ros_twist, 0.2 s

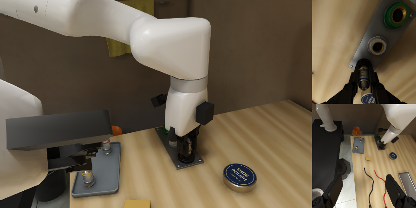R 338 -249 289, 17 71 -69, 99 -9 15, 89. L 573 23 53, 0 0 -100, 84 54 0, 23. Camera 415 -402 409, 18 86 -48, 97 -22 -4

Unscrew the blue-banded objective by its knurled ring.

right_twist: {linear: {x: 0.000, y: 0.000, z: 0.000}, angular: {x: 0.00, y: 0.00, z: 0.00}}
right_gripper: {position: 0.089}
left_twist: {linear: {x: 0.000, y: 0.000, z: 0.000}, angular: {x: 0.00, y: 0.00, z: 1.96}}
left_gripper: {position: 0.000}
